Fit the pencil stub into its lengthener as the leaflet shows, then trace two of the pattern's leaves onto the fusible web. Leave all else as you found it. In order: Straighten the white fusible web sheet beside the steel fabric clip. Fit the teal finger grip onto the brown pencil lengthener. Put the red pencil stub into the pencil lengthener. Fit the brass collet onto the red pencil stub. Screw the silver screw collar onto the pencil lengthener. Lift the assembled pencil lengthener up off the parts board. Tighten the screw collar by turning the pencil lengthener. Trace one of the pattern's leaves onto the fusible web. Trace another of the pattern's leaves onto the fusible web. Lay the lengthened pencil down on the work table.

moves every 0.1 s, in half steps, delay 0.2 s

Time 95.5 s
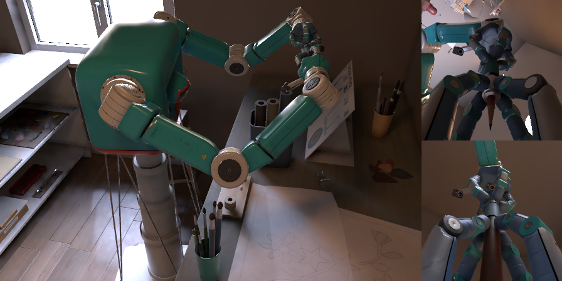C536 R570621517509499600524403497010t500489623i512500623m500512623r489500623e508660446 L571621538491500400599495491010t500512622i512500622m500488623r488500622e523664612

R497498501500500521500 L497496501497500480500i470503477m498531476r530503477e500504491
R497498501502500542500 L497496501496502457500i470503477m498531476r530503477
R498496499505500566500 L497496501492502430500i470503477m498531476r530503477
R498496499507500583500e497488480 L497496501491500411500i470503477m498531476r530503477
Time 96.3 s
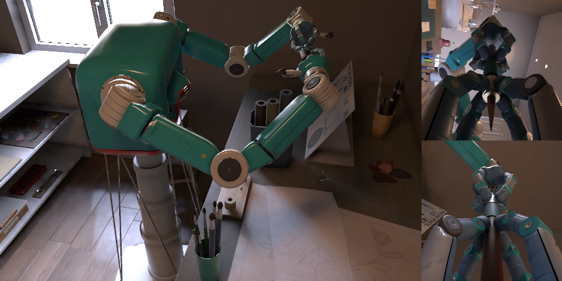C536 R570621517509500600578438493009t500489622i512500623m500511623r489500622e508658442 L571621538491500400574433493010t500512622i512500622m500488623r488500622e522664610

R497498501508500595500t500518488i473500481m501472480r525500482 L497496501490500401500i470503477m498531476r530503477
R496496500506500594500 L496496500491500404500i470503477m498531476r530503477
R497496501506500594500e498480478 L497496501490500401500i470503477m498531476r530503477e499502490
R498498499508500595500 L497498501490502401500i470503477m498531476r530503477
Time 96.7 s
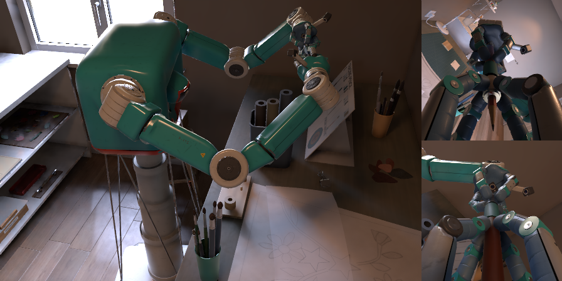C536 R570621517509499600599505491009t500489622i512500623m500511623r490500622e507656439 L571621538491500400509400499010t500512622i512500622m500488623r488500622e522665609

R498498499508500595500 L498498499492502402500i470503477m498531476r530503477
R498496499508500595500 L497496501492500402500i470503477m498531476r530503477
R497498501507500597500t500520486i470500478m501470477r527500479 L496496503490500401500i470503477m498531476r530503477e499504493
R497498501508500595500t500518489i473500481m501472481r525500483e497476480 L497496501490502401500i470503477m498531476r530503477
